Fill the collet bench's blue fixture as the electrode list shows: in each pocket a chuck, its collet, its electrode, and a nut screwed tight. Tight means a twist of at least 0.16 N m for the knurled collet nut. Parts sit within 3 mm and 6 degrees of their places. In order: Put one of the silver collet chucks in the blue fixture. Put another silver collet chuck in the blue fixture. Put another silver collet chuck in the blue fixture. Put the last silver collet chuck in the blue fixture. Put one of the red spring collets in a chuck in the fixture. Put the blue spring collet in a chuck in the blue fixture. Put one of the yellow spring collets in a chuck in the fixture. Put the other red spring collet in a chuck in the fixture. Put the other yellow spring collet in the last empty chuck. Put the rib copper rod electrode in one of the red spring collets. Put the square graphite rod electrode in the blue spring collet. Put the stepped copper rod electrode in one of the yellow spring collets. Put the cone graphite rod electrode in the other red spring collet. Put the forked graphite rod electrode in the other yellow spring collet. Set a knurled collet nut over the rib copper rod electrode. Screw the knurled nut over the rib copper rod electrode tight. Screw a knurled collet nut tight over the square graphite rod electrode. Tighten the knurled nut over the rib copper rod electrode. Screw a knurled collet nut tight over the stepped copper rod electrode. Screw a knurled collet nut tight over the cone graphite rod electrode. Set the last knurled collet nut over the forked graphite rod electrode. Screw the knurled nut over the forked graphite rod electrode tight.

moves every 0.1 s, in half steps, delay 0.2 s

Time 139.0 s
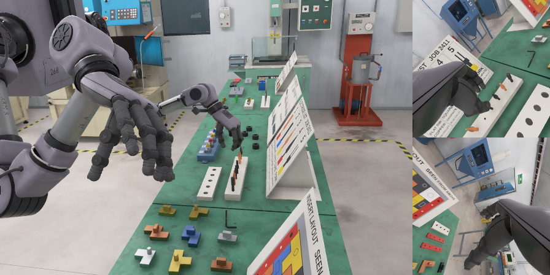C522 R475550346491582443589481459096t515488623i526605624m505606625r484606622l460602603e408577384 L517628531501600499417501555030t515476624i522431626m505431625r489460566l473463559e419599546

L504538434501496501500
L504540453
L501536473500498500500
L500524489500498500500
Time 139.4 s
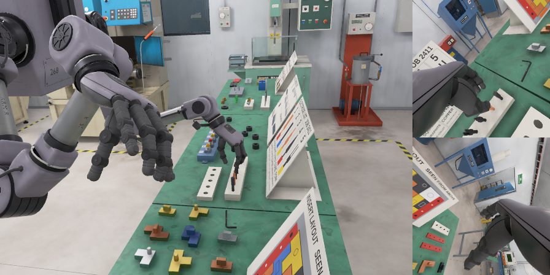C522 R475550346492582443589481459096t515488623i526605624m505606625r484606622l460602603e408577384 L517636514500600500415500553030t515476624i522431626m505431625r489460566l473463559e418597530

L500514497
hold
hold
hold
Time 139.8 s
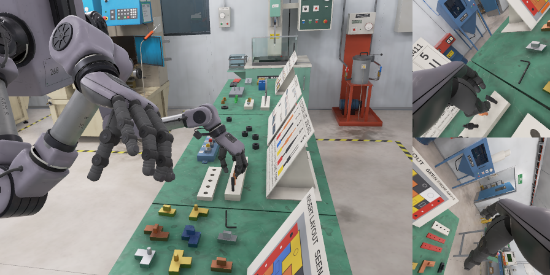C522 R475550346492582443589481459096t515488623i526605624m505606625r484606622l460602603e408577384 L517640512500600500414500552030t515476624i522431626m505431625r489460566l473463559e418597528

hold
L500500500500506500500
L500500500500514500500
L501500501500524500500
L501500501500530500500
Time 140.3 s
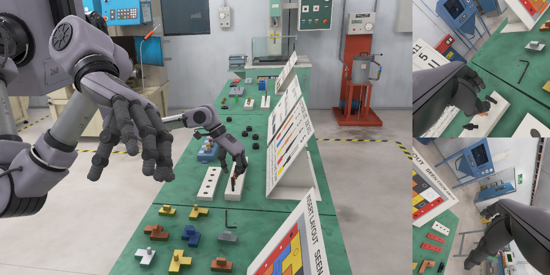C522 R475550346492582443589481459096t515488623i526605624m505606625r484606622l460602603e408577384 L517640511500600500417500556030t515476624i522431626m505431625r489460566l473463559e419597530

L500502503500534500500
L499502501500538500500
L501502501500538500500
L501504501500536500500
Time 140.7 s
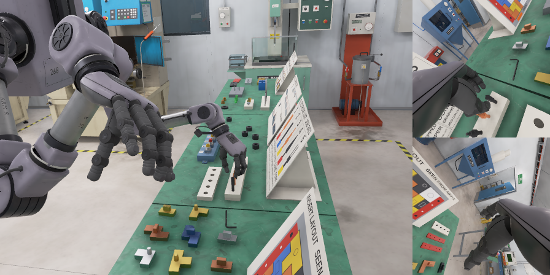C522 R475550346492582443589481459096t515488623i526605624m505606625r484606622l460602603e408577384 L517641512500600500433500575030t515476624i522431626m505431625r489460566l473463559e423597535

L501518501497528500500
L499534501499518501500t500499500i500503500m500502500
L499542501t500495500i499506500m500505500
L500540500
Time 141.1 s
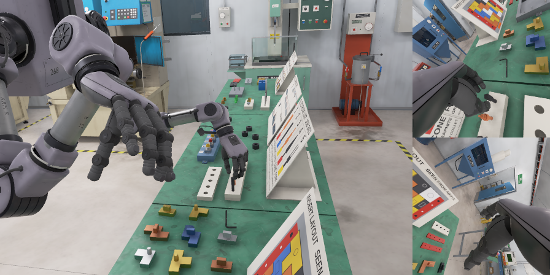C522 R475550346492582443589481459096t515488623i526605624m505606625r484606622l460602603e408577384 L517645512500600500451500587029t515476624i522431626m505431625r489460566l473463559e428596538

L500530500i499506500m500505500
L500518500t500496500i499506500m500505500
L500510500t500496500i499506500m500505500
Li499506499m500505500
